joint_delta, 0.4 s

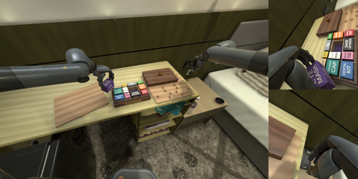R joints 86 72 -99 72 96 -38 21, 729 -419 141, -1 1 -100, 100 0 -1, 13, tips 17 32 124, 25 62 125, 6 62 124, -13 40 66. L joints 80 84 -86 124 71 -43 40, 571 176 154, -1 0 -100, -88 48 1, 64, tips 17 -6 123, 27 -86 124, 6 -86 125, -13 -42 57. Torso joints 665. Base. Camera 130 2 560, 69 1 -73, 2 -100 0

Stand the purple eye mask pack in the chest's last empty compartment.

R499500501499502500498499t500500500i500500500m500500500r500500500 L523337546348748502105485t500492500i500504500m500504500r500501500 B500500500
